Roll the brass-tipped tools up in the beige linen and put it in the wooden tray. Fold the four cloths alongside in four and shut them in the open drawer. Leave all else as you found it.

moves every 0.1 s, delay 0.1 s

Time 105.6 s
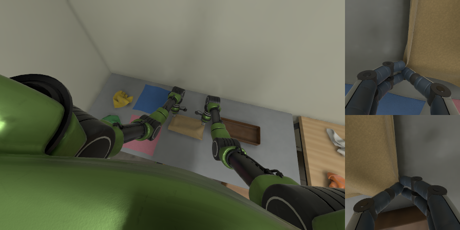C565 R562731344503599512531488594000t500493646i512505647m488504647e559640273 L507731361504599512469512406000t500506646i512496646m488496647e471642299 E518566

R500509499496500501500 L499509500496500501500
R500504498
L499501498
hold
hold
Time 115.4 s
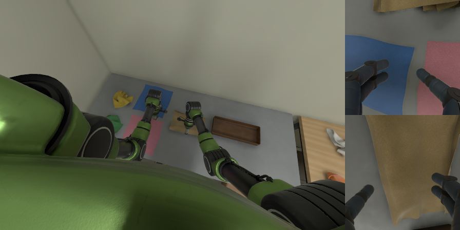C565 R530726331503599510526489596095t500443646i512555647m488556647e550645260 L473721357509596526470527409045t500532646i512470647m488469647e454650275 E518566

R500500499
R500502499499500500500 L500499499
R501504499
R501505499498500500500
R501506499497500501500
R501507499497499501500
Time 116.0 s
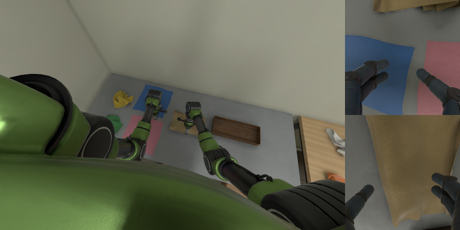C565 R530728331502600509526491596095t500443646i512555647m488556647e550645261 L473721357509596526470527409045t500532646i512470647m488469647e454650275 E518566

R501507499
R501506499498499501500
R500506499498500501500
R500507499497500500500
R500507499497500500500
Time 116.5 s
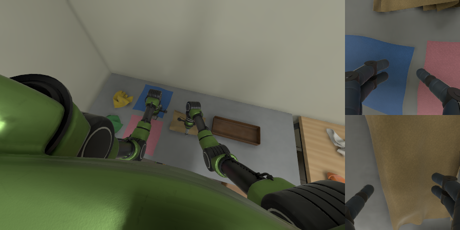C565 R530731330501600505525495597095t500443646i512555647m488556647e549643266 L473721357509596526470527409045t500532646i512470647m488469647e454650275 E518566

R501507500
R501507499498499501500
R501506499
R500506499
R500506499499500500500
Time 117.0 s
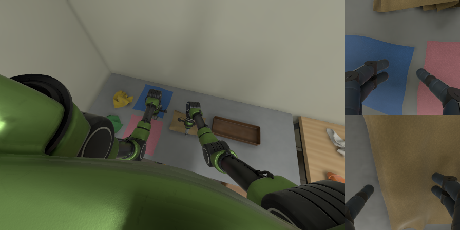C565 R530734330500600502524498597095t500443646i512555647m488556647e549642269 L473721357509596526470527409045t500532646i512470647m488469647e454650275 E518566

R500507498
R500506499499500500500
R500506499
hold
R500502499
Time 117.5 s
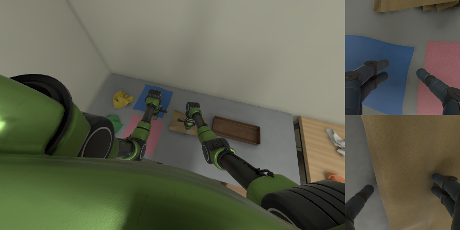C565 R530737330500600500524500597095t500443646i512555647m488556647e548640272 L473721357509596526470527409045t500532646i512470647m488469647e454650275 E518566

hold
hold
hold
Rt500505500i500496500m500495500
hold
Ri500496500
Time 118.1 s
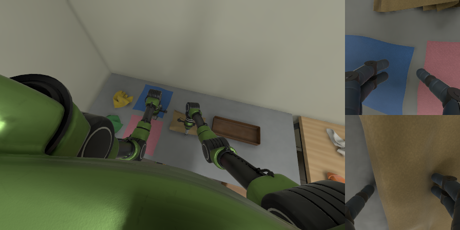C565 R530737330500600500524500597091t500445646i512554647m488554647e548640273 L473721357509596526470527409045t500532646i512470647m488469647e454650275 E518566

Rt500505500i500495500m500495500
Rt500505500m500495500
Rt500505500i500495500m500495500
Rt500505500i500495500m500495500
Rt500505500i500495500m500495500
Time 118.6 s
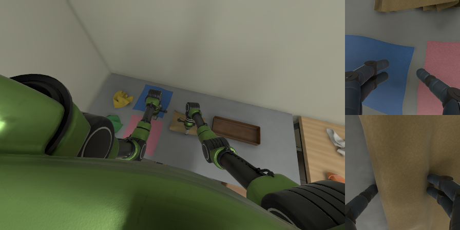C565 R530737330500600500524500597078t500452646i512548647m488547647e548640273 L473721357509596526470527409045t500532646i512470647m488469647e454650275 E518566

Rt500505500i500495500m500495500
Rt500505500i500495500m500495500
Rt500505500i500495500m500495500
Rt500505500i500495500m500495500
Rt500505500i500495500m500495500
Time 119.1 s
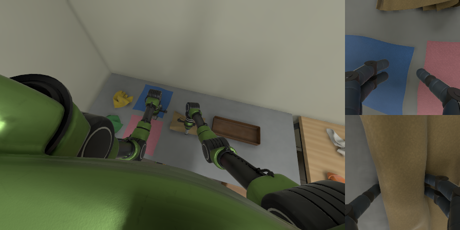C565 R530737330500600500524500597066t500457646i512541647m488541647e548640273 L473721357509596526470527409045t500532646i512470647m488469647e454650275 E518566

Rt500505500i500495500m500495500
Rt500505500i500495500m500495500
Rt500505500i500495500m500495500
Rt500501500
Ri500495500
Rt500500499m500495500
Ri500495500m500495500
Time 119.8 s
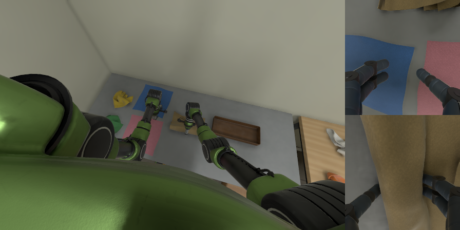C565 R530737331500600500524500597062t500458646i512537647m488538647e548640273 L473721357509596526470527409045t500532646i512470647m488469647e454650275 E518566

Rt500500499i500495500m500495500
Ri500494499m500495499
Rt500501500m500494499
Rt500501500i500494499
Rm500495500
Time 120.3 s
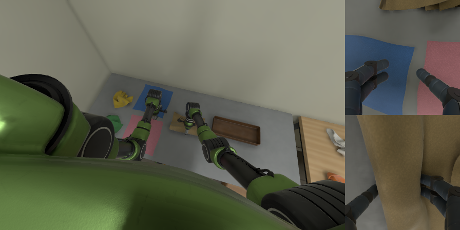C565 R530737330500600500524500597062t500455645i512534647m488534647e548640273 L473721357509596526470527409045t500532646i512470647m488469647e454650275 E518566

Rt500501501m500495500
Ri500495500m500495500
Rt500501501i500495500m500494500
Rt500500499i500494500
Rt500499500m500494500
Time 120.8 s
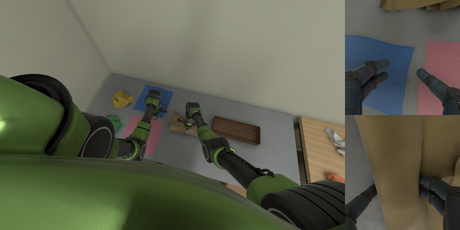C565 R530737330500600500524500597062t500452646i512531647m488531647e548640273 L473721357509596526470527409045t500532646i512470647m488469647e454650275 E518566

Ri500494499m500493499
Ri500494499m500493499
Rt500501500i500494499m500493499
Rt500500499i500494500
Rt500501500m500494500
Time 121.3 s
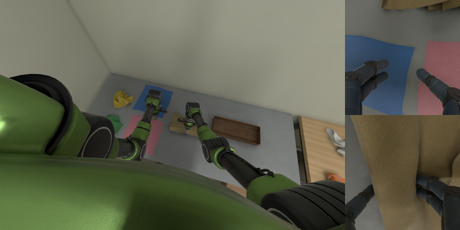C565 R530737330500600500524500597062t500449645i512527647m488528647e548640273 L473721357509596526470527409045t500532646i512470647m488469647e454650275 E518566

Rt500501500i500494499m500493499
Ri500493499
Ri500493499m500493499
Rt500502500m500493499
Ri500493499m500493499
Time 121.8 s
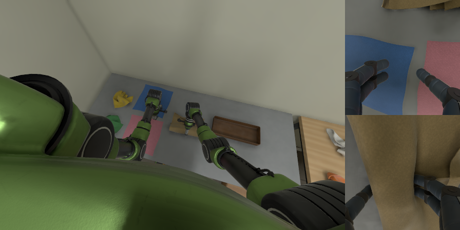C565 R530737330500600500524500597062t500445645i512524647m488524647e548640273 L473721357509596526470527409045t500532646i512470647m488469647e454650275 E518566

Rt500502501i500493499m500493499
Ri500493499m500493499
Rt500503501i500493499m500493499
Rt500502501i500493499m500493499
Ri500492499m500492499
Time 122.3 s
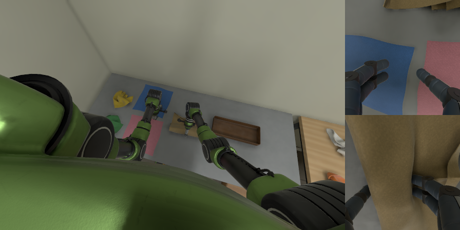C565 R530737330500600500524500597062t500442645i512521648m488521648e548640273 L473721357509596526470527409045t500532646i512470647m488469647e454650275 E518566

Rt500502501i500492499m500492499
Rt500502501i500492499m500492499
Rt500505501i500495498m500495498
Rt500512501i500492496m500492496
Rt500518501i500488495m500489495
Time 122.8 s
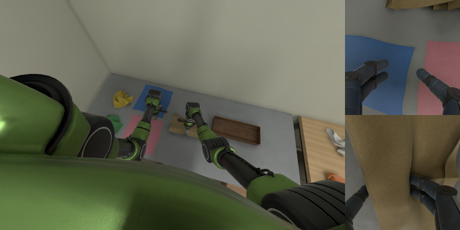C565 R530737330500600500524500597061t500440645i512518648m488518648e548640273 L473721357509596526470527409045t500532646i512470647m488469647e454650275 E518566

Rt500518501m500487495
hold
hold
Rt500516501i500488496
Rt500517501
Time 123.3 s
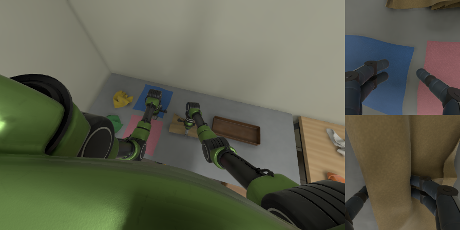C565 R530737330500600500524500597058t500441645i512517647m488517647e548640273 L473721357509596526470527409045t500532646i512470647m488469647e454650275 E518566

R501500499
hold
hold
hold
hold
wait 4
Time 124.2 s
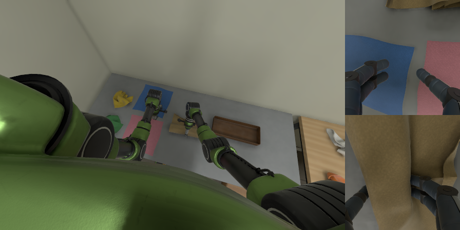C565 R530737330500600500524500597059t500441645i512517647m488518647e548640273 L473721357509596526470527409045t500532646i512470647m488469647e454650275 E518566

R500499499501500500500
R500497499502500500500
R500494499503500500500
R500490499505500499500
R500486499506500499500
R500485498507500498500t500514502i500490497m500490497
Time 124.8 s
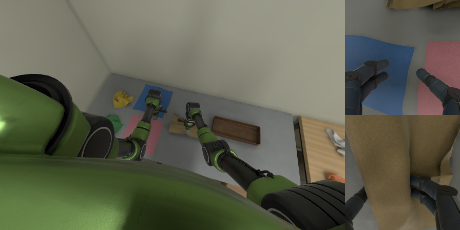C565 R530735331501600504524495597055t500443645i512515647m488516646e549642268 L473721357509596526470527409045t500532646i512470647m488469647e454650275 E518566

R501484498508500498500t500508501i500494498m500494499
R501485499508500498500t500503500i500497500m500496500
R501483499508500498500t500504500i500496500m500496500
R500483499508500498500t500505500i500495499m500495499
R500483498508500498500t500507499i500494498m500494498
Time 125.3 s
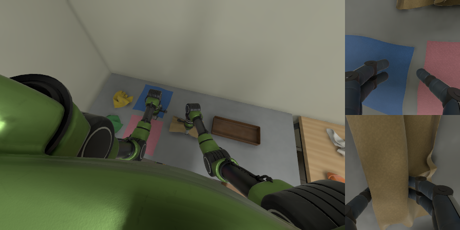C565 R530728331504599516524484596037t500453646i512507645m488508645e550646258 L473721357509596526470527409045t500532646i512470647m488469647e454650275 E518566

R501484498508500498500t500507499i500493498m500493498
R501484498507501498500t500508499i500493498m500493498
R501485499507501499500t500508499i500492499m500492499
R501486499507501499500t500509499i500492499m500492499
R502486499508500498500t500502500i500504503m500504503
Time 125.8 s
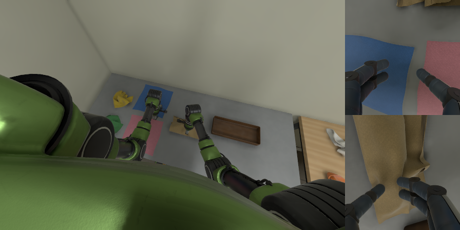C565 R530722331506596526524473593016t500465645i512497643m488498643e552648250 L473721357509596526470527409045t500532646i512470647m488469647e454650276 E518566

R501490498t500504501i500503503m500502503
Rt500504501i500507503m500506503
hold
Rt500505500
Rt500505500
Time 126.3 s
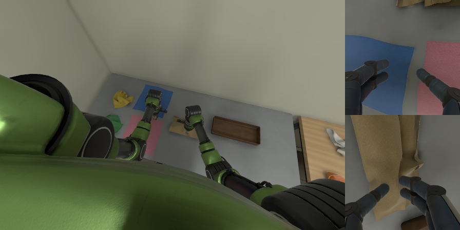C565 R531719331508595530524469592016t500470645i512503647m488503647e552649247 L473721357509596526470527409045t500532646i512470647m488469647e454650276 E518566

Rt500505500m500501500
Rt500505500
Rt500505500
Rt500505500
Rt500505500
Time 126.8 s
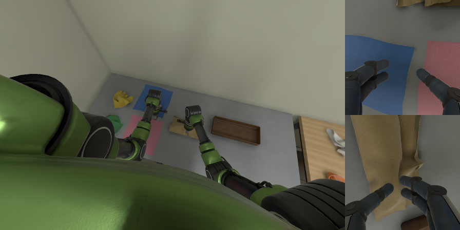C565 R531719331508595530524469592008t500478645i512504647m488504647e552649247 L473721357509596526470527409045t500532646i512470647m488469647e454650276 E518566

Rt500505500
Rt500505500
Rt500505500
Rt500505500 Lt500507500i500492500m500493500
Rt500505500 L500499499501502499500
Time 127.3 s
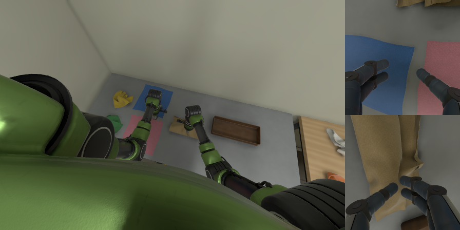C565 R531719331508595530524469592001t500486645i512504647m488504647e552649247 L473721357509596526470527409048t500533646i512469647m488468647e454650275 E518566

Rt500505500 L500499499503505498500t500506500
Rt500505500 L500500498504508497500m500497500
Rt500505500 L501500498506511496500
Rt500503500 L501501498507514495500
Rt500504498i500496498m500496498 L501501498508516494500
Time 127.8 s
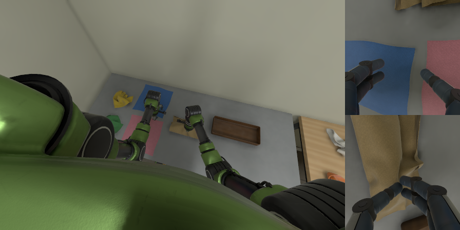C565 R531719331508595530524469592000t500492646i512504647m488504647e552649247 L474721357516594530461534415059t500539646i512462647m488462647e453650272 E518566

Rt500509495i500492496m500492496 L501501498508517494500
Rt500511494i500490495m500490495 L501502497509517494500
Rt500504498i500496498m500496498 L501502498509516494500
Rt500500501i500499500m500499500 L501502498509516493500
L501502499509517493500
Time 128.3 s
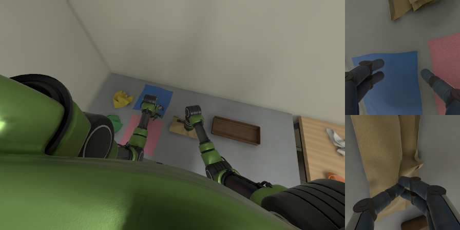C565 R531719331508595530524469592000t500494644i512502646m488502646e552649247 L474722357533588535446548431060t500539646i512462647m488462647e452651265 E518566

Rt500501500i500499500m500499500 L501502498508517494500
Rt500501499 L501503498508517494500
Ri500499499 L501502498509516494500
L501503498509516494500
L501503498508516493500
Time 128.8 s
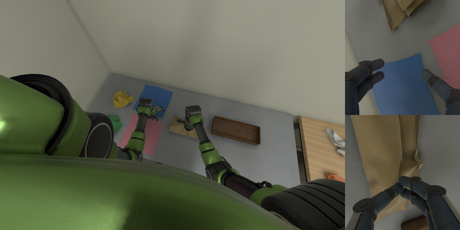C565 R531719331508595530524469592000t500493645i512503646m488502646e552649247 L475723357549580535437561452060t500539646i512462647m488462647e451651261 E518566

L502503499506516491500
L502503499504516490500
L502503500502517490500
L502504500502517490500
L502505499502516490500
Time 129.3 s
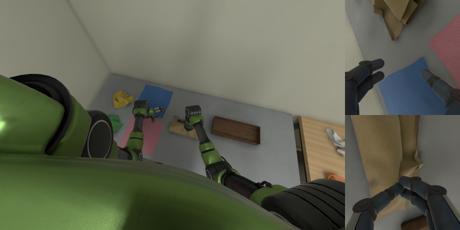C565 R531719331508595530524469592000t500493645i512503646m488502646e552649247 L476724356567570525436572471060t500539646i512462647m488462647e452651264 E518566

L502505499502516489500
L502505498502516489500
L502505499502516489500
L503505499502517490500
L503505500502517490500
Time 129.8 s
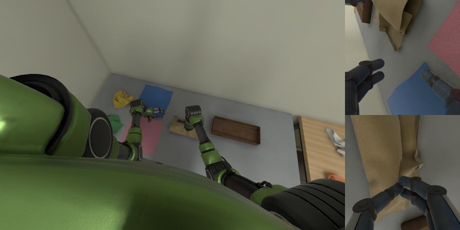C565 R531719331508595530524469592000t500493645i512503646m488502646e552649247 L478727356582557509444582488060t500539646i512462647m488462647e451650272 E518566

L503506499502517490500
L503506499502516490500
L503506499502516490500
L504506499502515490500
L504506499502514491500
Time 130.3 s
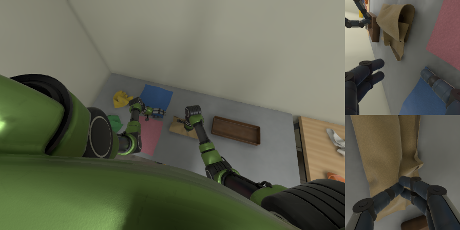C565 R531719331508595530524469592000t500493645i512503646m488502646e552649247 L479729356589546492454589501060t500539646i512462647m488462647e449649282 E518566

L503505499501512493500
L502503499501509495500
L501501499501505497500
Lt500501500
L501500499
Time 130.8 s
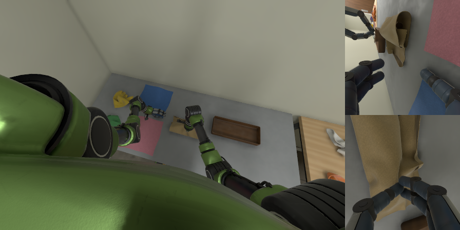C565 R531719331508595530524469592000t500493645i512503646m488502646e552649247 L480731355590538480463593508059t500538645i512462647m488462647e447646293 E518566

Lt500502500
hold
Lt500503500
Rm500500499 L501499499t500497500i500504500m500504500
R500499498t500489502i500512502m500512502 L500496499500499501500t500495500i500505500m500505500
R500499496500501500500t500469504i500529504m500533504 L500491499500498502500i500505500m500505500
R500500493500502500500t500457501i500543502m500546501 L499483499501496505500t500499500i500501500m500501500
